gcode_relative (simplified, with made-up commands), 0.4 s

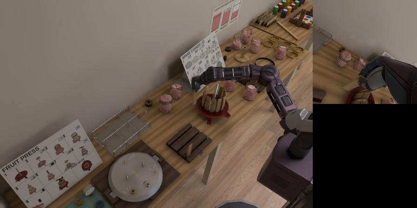R 632 -204 284, 0 0 -100, 93 -36 -1, 4, tips 13 29 104, 21 45 106, 5 46 105, -8 35 51, -18 33 46. Base. Camera 105 755 1331, 44 -51 -74, -76 -65 0

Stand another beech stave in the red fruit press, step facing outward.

G91 G1 X14.0 Y-105.0 Z28.5 A-0.1 B-0.2 C-7.0 S0.0
